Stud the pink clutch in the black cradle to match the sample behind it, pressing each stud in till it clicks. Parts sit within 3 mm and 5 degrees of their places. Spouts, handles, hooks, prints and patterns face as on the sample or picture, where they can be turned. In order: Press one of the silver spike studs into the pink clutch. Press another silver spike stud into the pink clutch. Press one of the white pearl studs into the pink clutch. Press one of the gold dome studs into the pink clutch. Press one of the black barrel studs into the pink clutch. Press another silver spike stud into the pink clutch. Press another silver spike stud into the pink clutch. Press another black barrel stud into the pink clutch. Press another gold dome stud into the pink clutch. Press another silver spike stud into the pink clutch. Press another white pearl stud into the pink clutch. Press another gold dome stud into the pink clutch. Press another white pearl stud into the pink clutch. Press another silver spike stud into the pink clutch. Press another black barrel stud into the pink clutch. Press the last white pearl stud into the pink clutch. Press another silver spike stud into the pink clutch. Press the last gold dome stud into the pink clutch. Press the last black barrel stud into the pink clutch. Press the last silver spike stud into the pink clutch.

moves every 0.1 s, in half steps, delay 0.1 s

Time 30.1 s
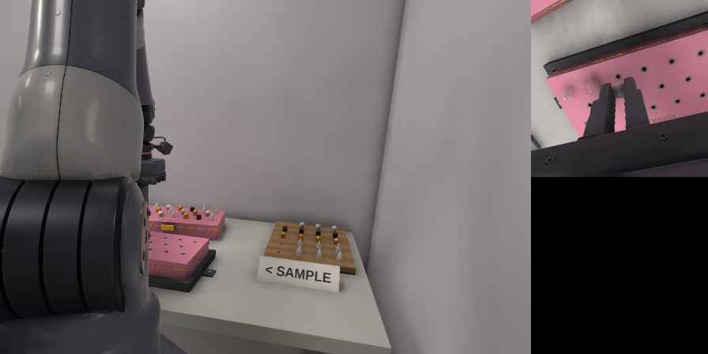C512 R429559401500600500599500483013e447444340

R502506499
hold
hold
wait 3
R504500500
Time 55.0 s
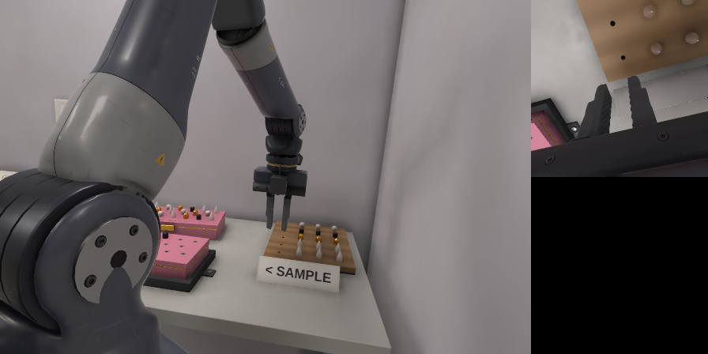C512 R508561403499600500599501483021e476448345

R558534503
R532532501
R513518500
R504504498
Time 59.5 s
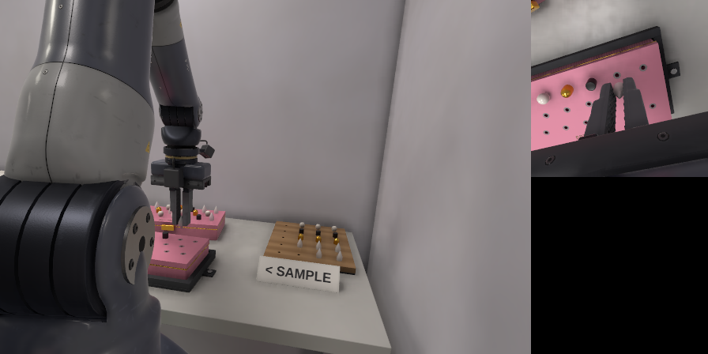C512 R454559396501600500599499483011e456442336

hold
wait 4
R502498499
hold
hold
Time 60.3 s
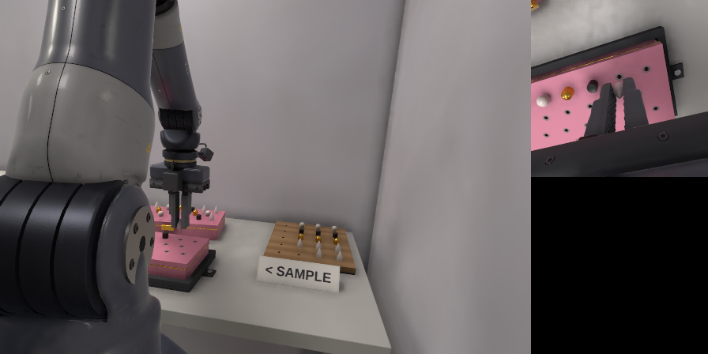C512 R454561397500600500599500483011e456442337

R502512499
R502522499
R502524499
R502522499
R502520499
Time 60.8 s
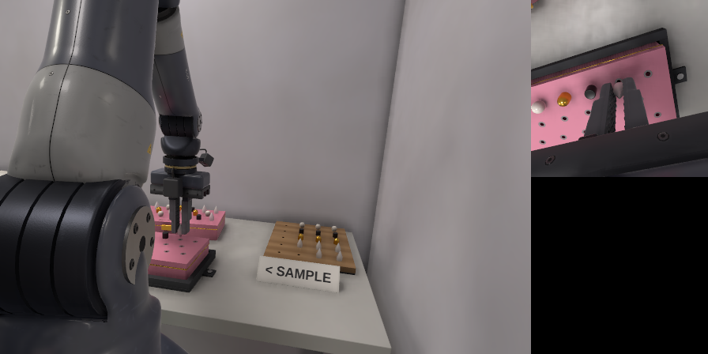C512 R454564397500600500599500483011e456444340

R501520497
R501518497
R502520499
R502522499
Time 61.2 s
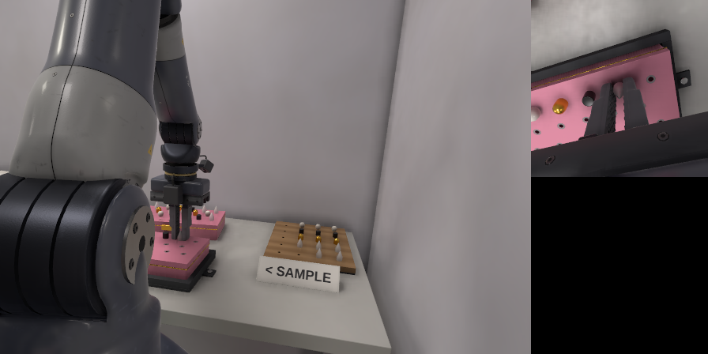C512 R454567397500600500599500483011e456444342

R502520499
R501508497
R501498497
R501496497
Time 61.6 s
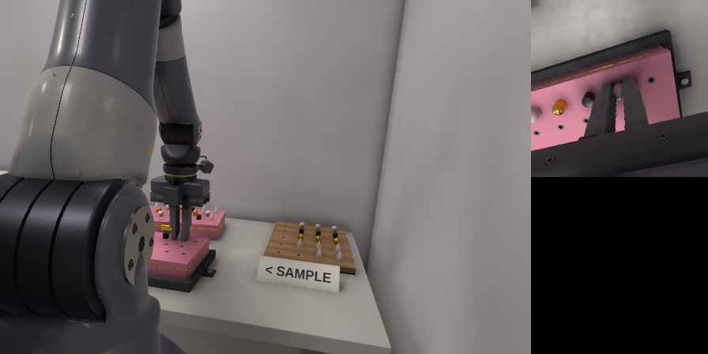C512 R454568397500600501599500483011e456445342

R502494499
hold
R500494500
hold
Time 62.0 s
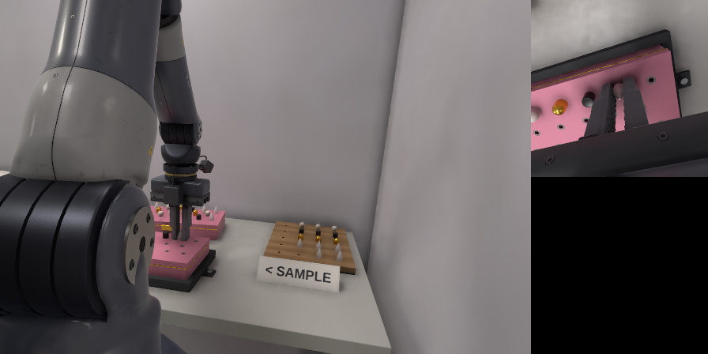C512 R454567397500600500599500483011e456445342

hold
R501498497
R501500497501500502510
hold
hold
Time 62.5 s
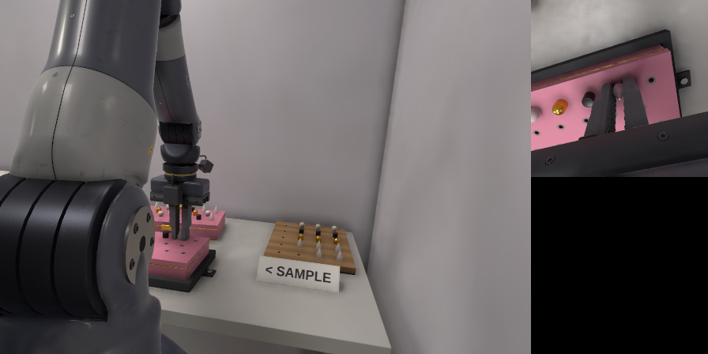C512 R454567397500600501599500483013e456444342

R502500499
R502496499
R501478497
R504458500
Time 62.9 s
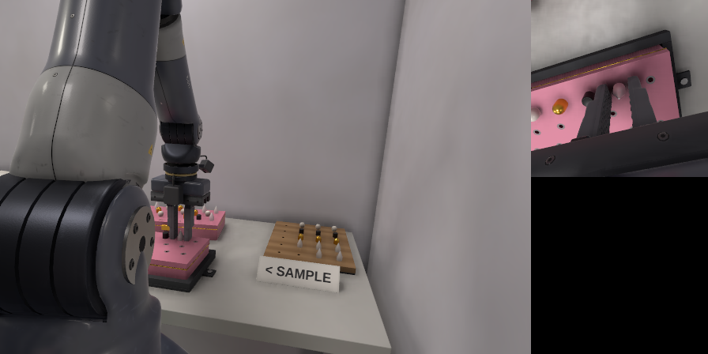C512 R454567397500600500599500483021e456444342

R530452505
R559456514
R586476522
R600498526
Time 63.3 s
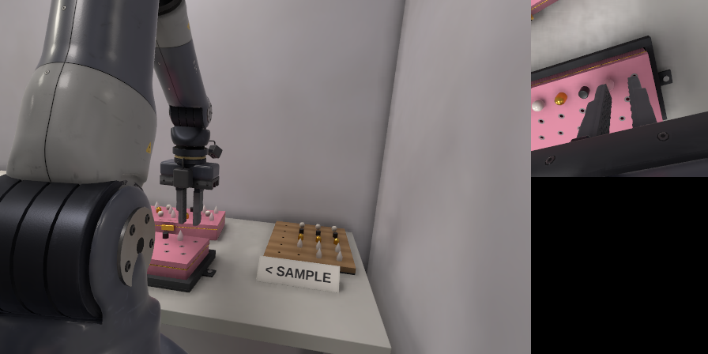C512 R460558399500600501599500483021e458442336

R604508526499500498500
R606510525
R607508527
R605508528
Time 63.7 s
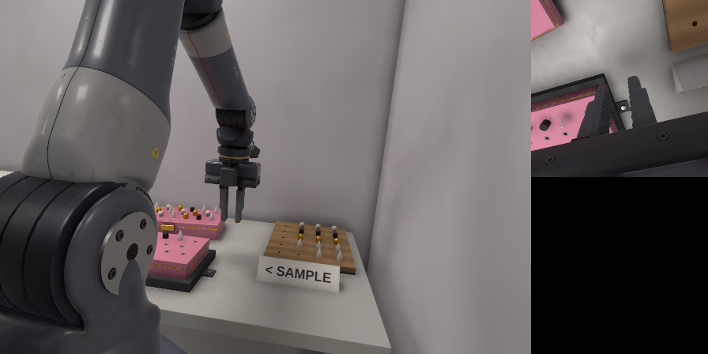C512 R483558405500600500599500483021e466445342

R605508528
R604510526
R601518523
R592528524
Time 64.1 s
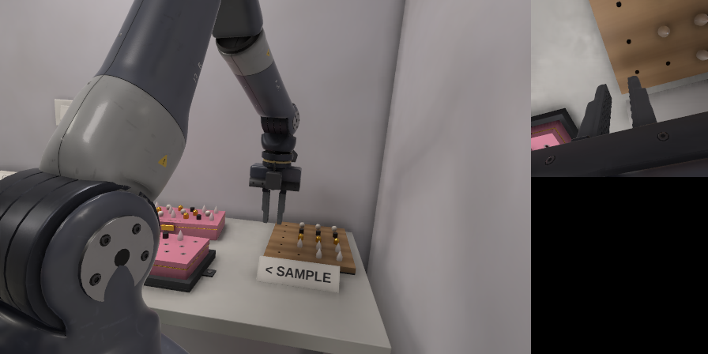C512 R506560411499600500599501483021e477451350

R563534516
R536534508
R515520503
hold
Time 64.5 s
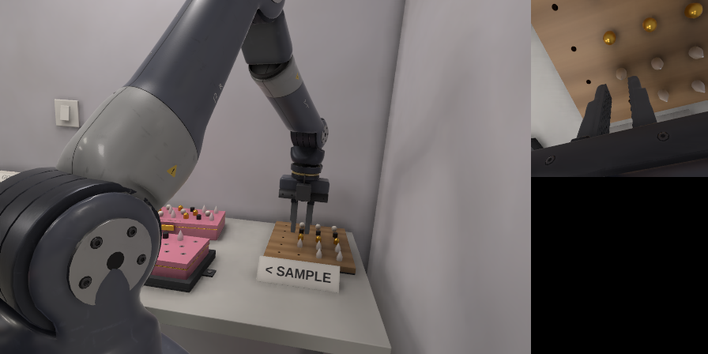C512 R520567415499600500599501483021e486458357

R499498498
hold
hold
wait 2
R496498497
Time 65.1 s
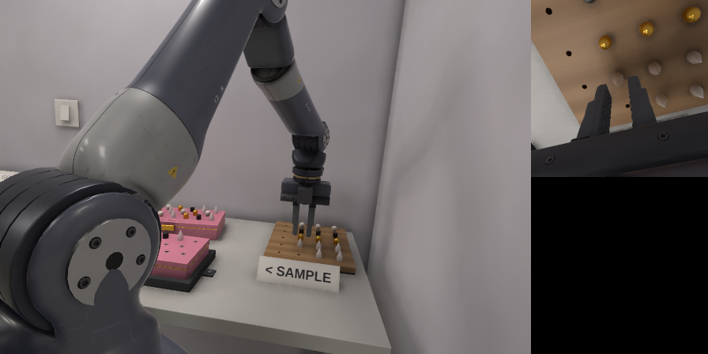C512 R521568416500600500599500483021e487459357

hold
hold
hold
R502516499
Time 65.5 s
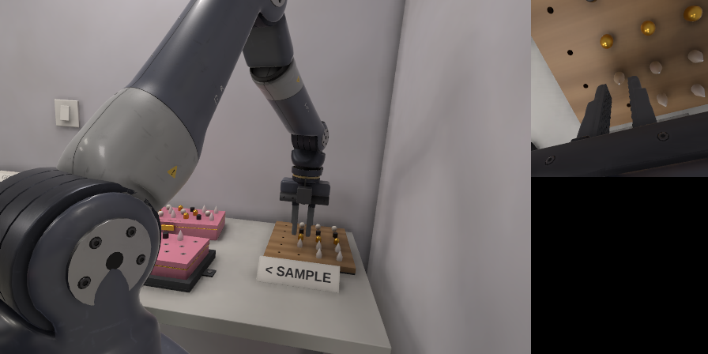C512 R520568416500600500599500483021e487459357

R500532500
R499532498
R499524498
R501514497
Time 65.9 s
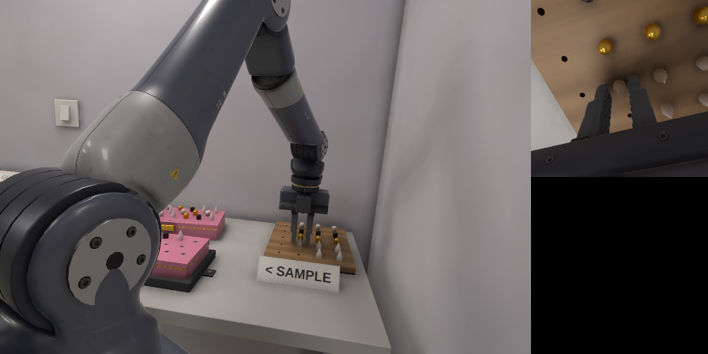C512 R520574416500600500599500483021e488461359

hold
R499498498
R499498498500500500479
hold
hold
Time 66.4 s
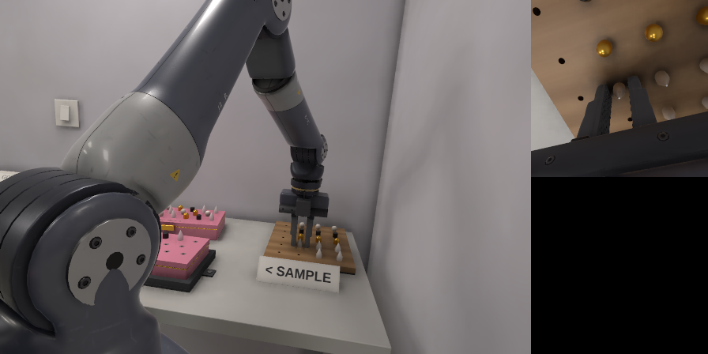C512 R521575416500600500599500483021e488462360

hold
R499494498
R499480498
R499460498
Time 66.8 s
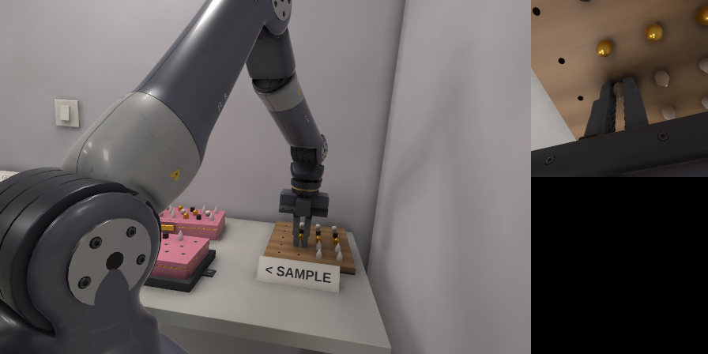C512 R521575416500600500599500483011e488462360

R493432495
R481416490
R451432481
R421462472
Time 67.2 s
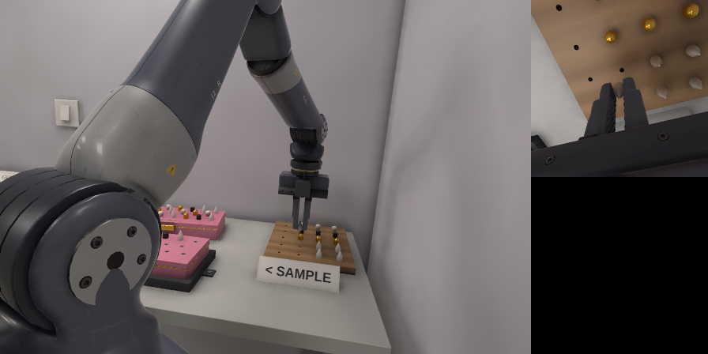C512 R519562415500600500599500483011e484456354

R406482468
R402494466
R402498466
R402498466
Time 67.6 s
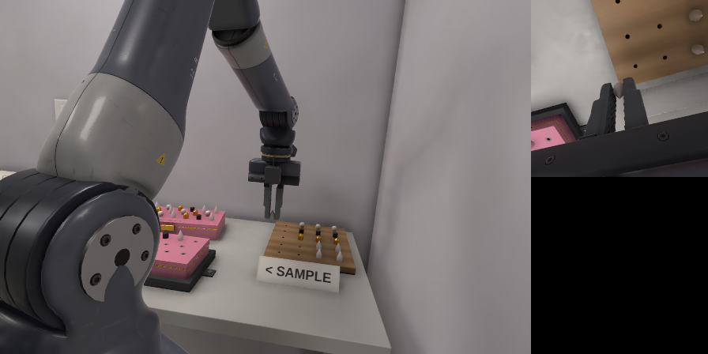C512 R500557408501600500599500483011e473448346

R402498466
R402500464
R404500465
R411502468
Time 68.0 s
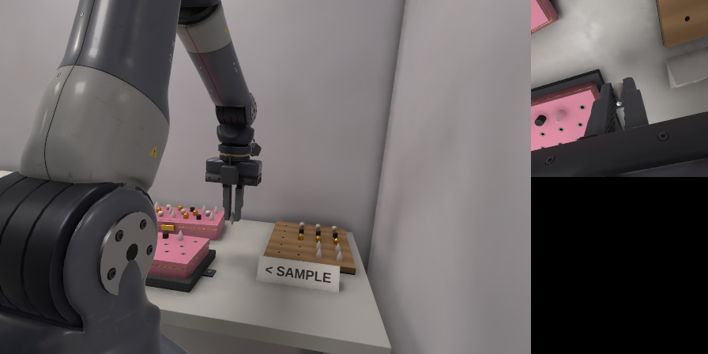C512 R478557401501600500599499483011e464443338

R432510475
R458516484
R481516494
R495512498
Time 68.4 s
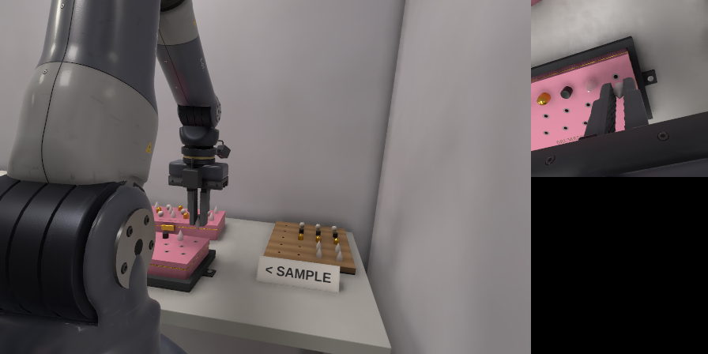C512 R463559395501600500599499483011e459442334

hold
hold
R502500499
hold
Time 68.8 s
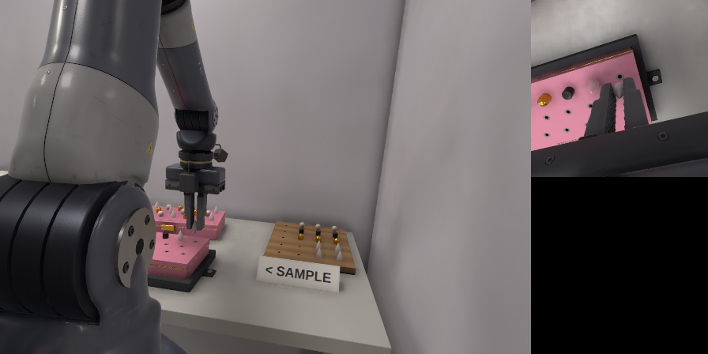C512 R462560395500600500599500483011e459442336

hold
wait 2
R504500498
hold
hold
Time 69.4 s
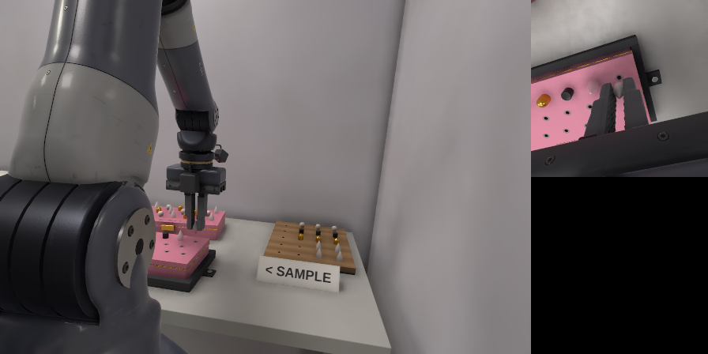C512 R463561395500600500599500483011e459442336

hold
R499510498
R499522498
R500524500
R500520500
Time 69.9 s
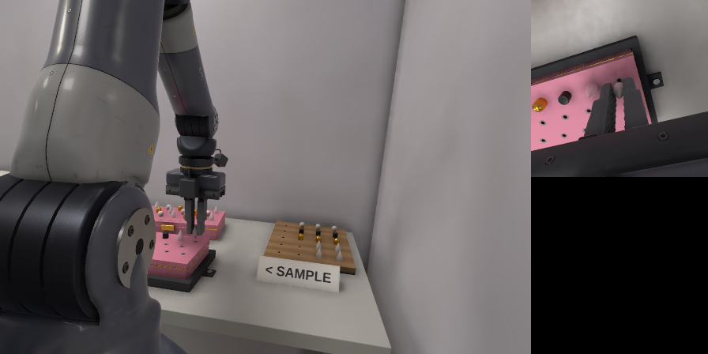C512 R462564395500600500599500483011e459443338

R502518499
R501520497
R501520497
R502520499
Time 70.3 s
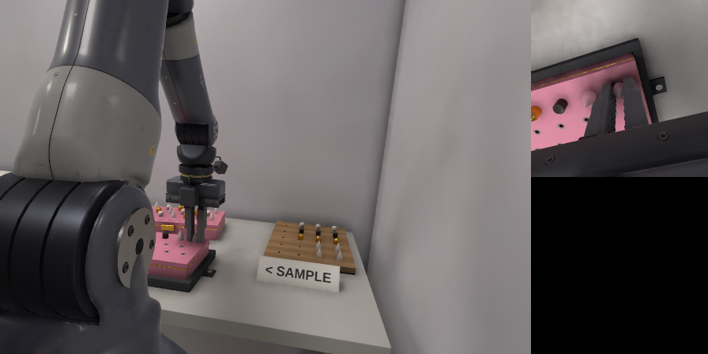C512 R462567395500600500599500483011e459444341

R501522497
R501518497
R501508497
R501498497
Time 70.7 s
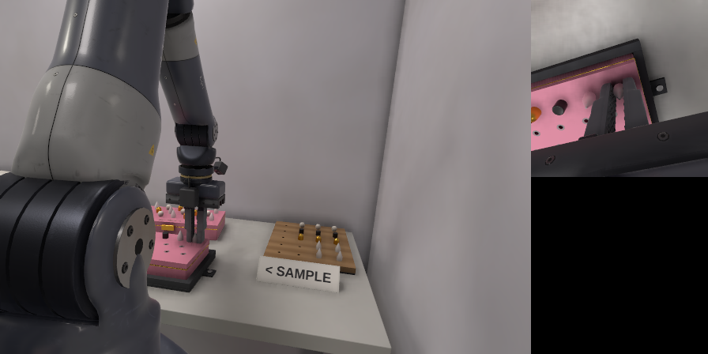C512 R462568395500600501599500483011e459444341

R501494497
hold
R502494499
hold
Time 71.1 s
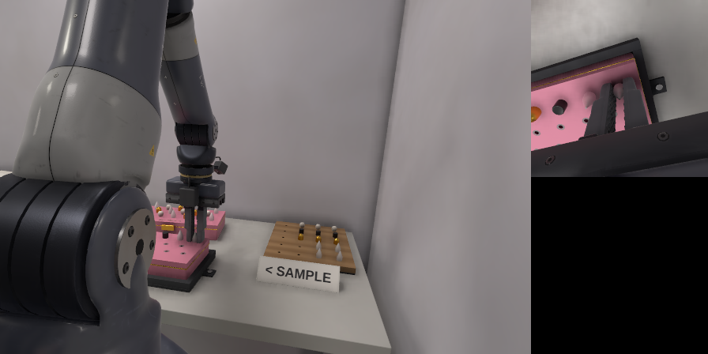C512 R462567395500600500599500483011e459444341

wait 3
R499496498
hold
hold
R502496499
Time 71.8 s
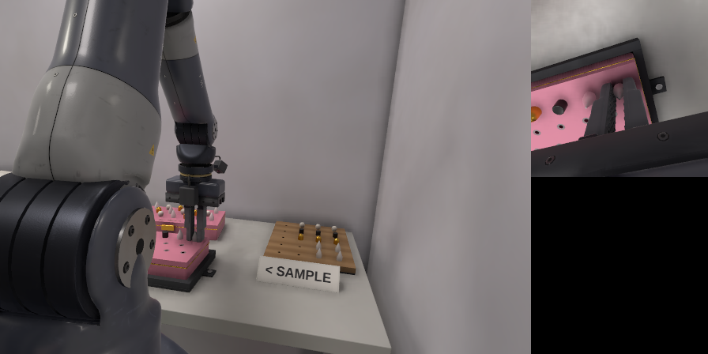C512 R462567395501600500599499483011e459444341

hold
hold
R501492497
R501488497
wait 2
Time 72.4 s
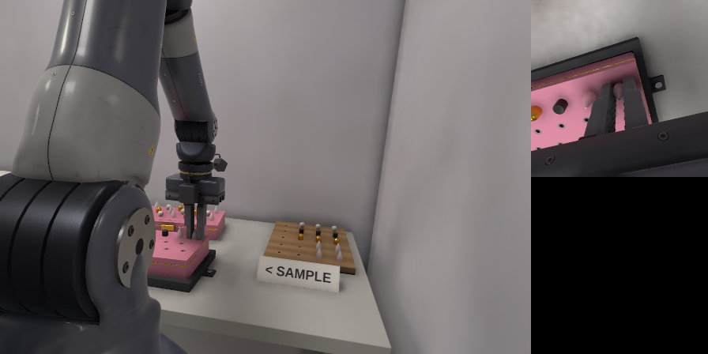C512 R462566395501600500599499483011e459444340

R502502499
R502506499
R502508499
R501506497501500502510
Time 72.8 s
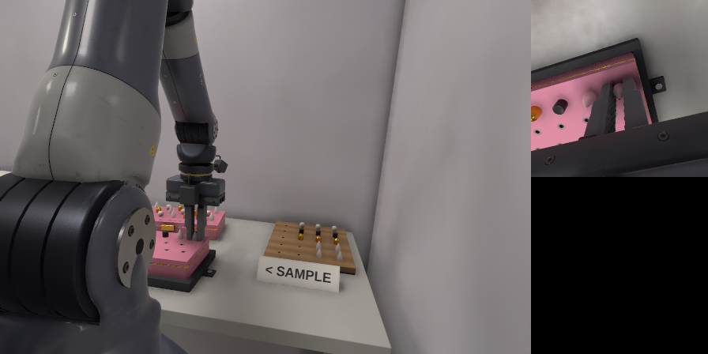C512 R462567395500600500599500483011e459444341

R501502497500500500508
hold
hold
R499496498
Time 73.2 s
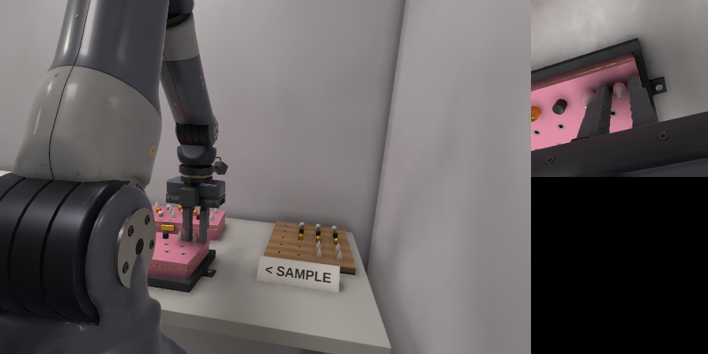C512 R462567395500600500599500483021e459444341

R499476498
R502460499
R501470497
R501490497
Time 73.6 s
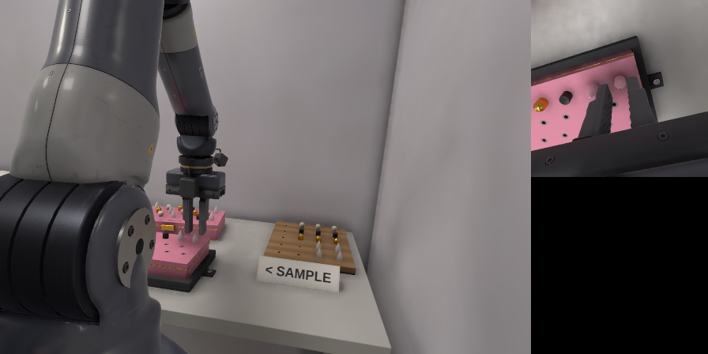C512 R462562395500600500599500483019e459443338

hold
R502500499500500500481
hold
hold
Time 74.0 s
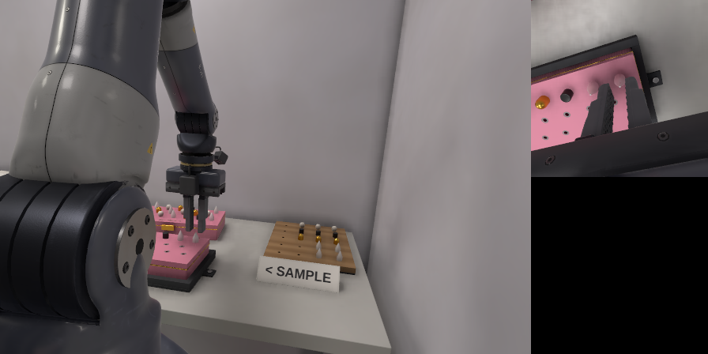C512 R462562395500600500599500483011e459443337

hold
hold
R502506499
R502514499
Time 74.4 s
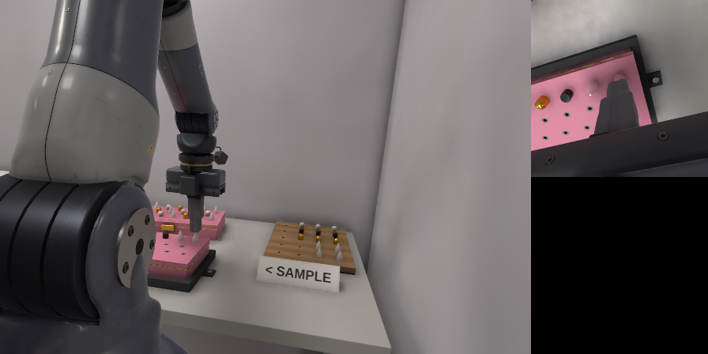C512 R462562395500600500599500483000e459443337

R501518497
R501522497
R501528497
R501532497
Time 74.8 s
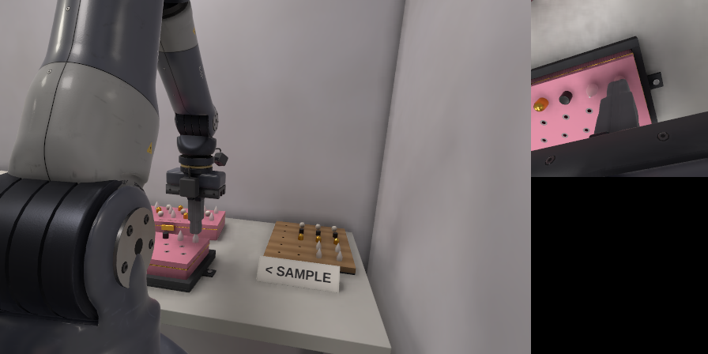C512 R462563395500600501599500483000e459443338

hold
hold
R501514497
R501498497498500501520
R501494497
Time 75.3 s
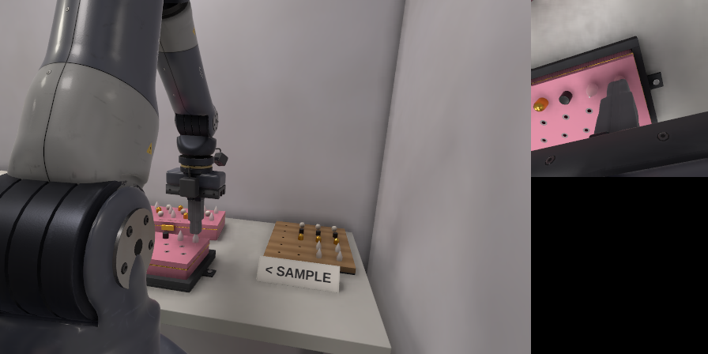C512 R462563395500600500599500483000e459443338

hold
hold
R500500500
R500514500
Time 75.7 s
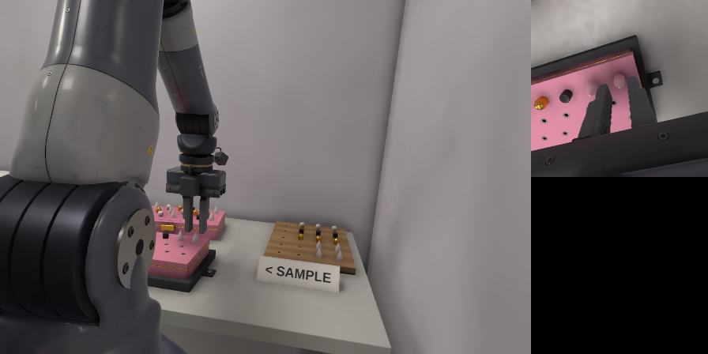C512 R462562395500600500599500483020e459443337

R500528500
R501526497
R501512497
R502504499
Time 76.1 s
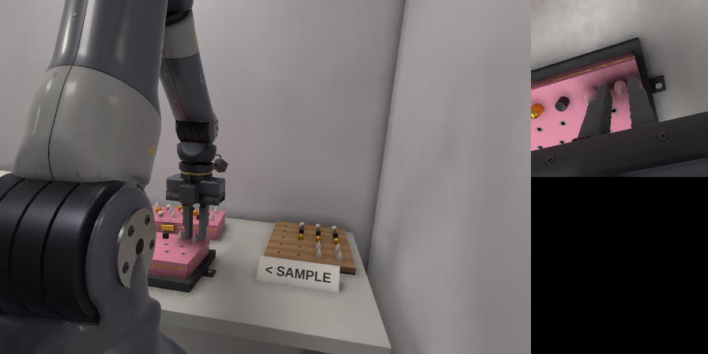C512 R462567395500600500599500483020e459444340

hold
hold
R501498497500500500480
hold
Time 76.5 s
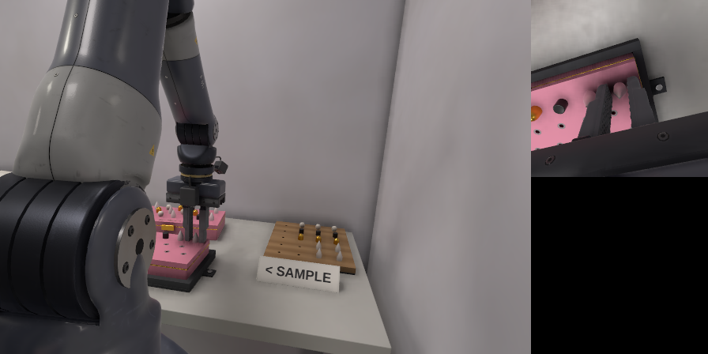C512 R462567395500600500599500483020e459444341

hold
hold
hold
R500496500
R500494500
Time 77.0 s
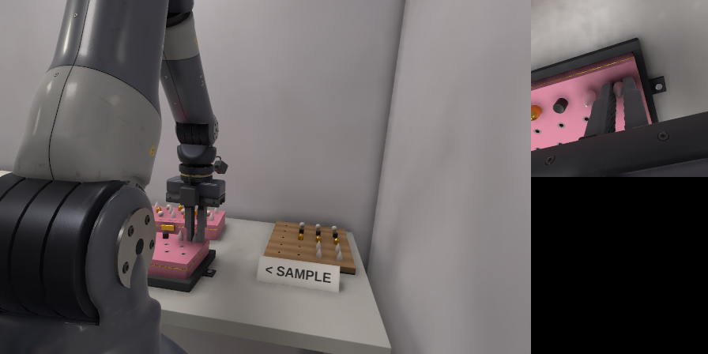C512 R462567395500600500599500483011e459444341

hold
R501496497
hold
hold
R502498499501500502510
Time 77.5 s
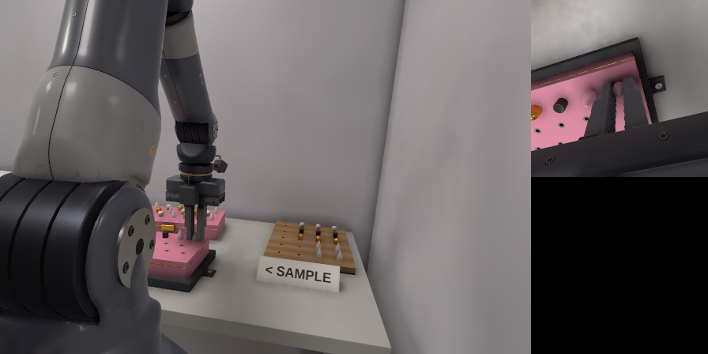C512 R462567395500600500599500483011e459444340

hold
hold
hold
R499496498
